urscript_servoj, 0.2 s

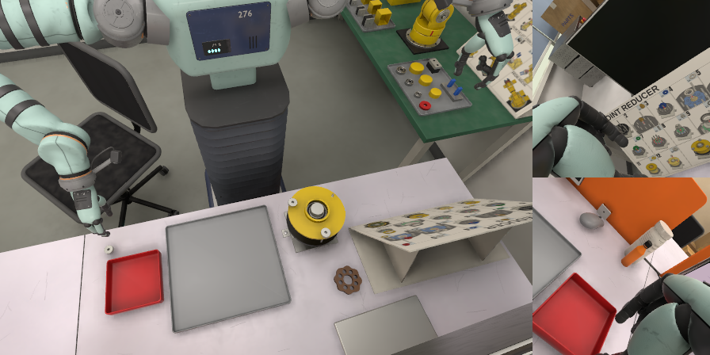R joints 50 101 -72 130 53 -50 89, 404 -371 188, 0 0 -100, 100 -8 0, 23, tips 13 15 104, 12 64 106, 5 36 62. L joints 39 135 -27 123 120 -63 67, 381 426 443, 0 0 -100, -93 -37 0, 20, tips 13 -16 105, 13 -62 106, 5 -36 62. Torso joints 283. Base. Camera 732 -68 832, -49 12 -86, 23 97 1
servoj([0.8785, 1.7575, -1.2491, 2.2623, 0.9294, -0.8728, 1.5595]) # right
rq_move(182) # right
set_thumb([0.013, 0.015, 0.104]) # right
set_index([0.012, 0.064, 0.106]) # right
set_middle([0.005, 0.036, 0.062]) # right
servoj([0.6732, 2.3481, -0.4698, 2.1406, 2.0933, -1.0982, 1.1714]) # left
rq_move(191) # left
set_thumb([0.013, -0.016, 0.105]) # left
set_index([0.013, -0.062, 0.106]) # left
set_middle([0.005, -0.036, 0.062]) # left
set_torso([0.283])
set_base([0.000, 0.000, 0.0000])

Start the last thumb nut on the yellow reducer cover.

servoj([0.7681, 1.7089, -1.2703, 2.1743, 0.7415, -0.8208, 1.6798]) # right
set_thumb([0.012, 0.015, 0.104]) # right
set_middle([0.005, 0.037, 0.062]) # right
servoj([0.6730, 2.3487, -0.4689, 2.1407, 2.0935, -1.0989, 1.1718]) # left
rq_move(190) # left
set_thumb([0.012, -0.016, 0.105]) # left
set_index([0.013, -0.063, 0.106]) # left
set_middle([0.005, -0.037, 0.062]) # left
set_base([0.000, 0.000, 0.0003])
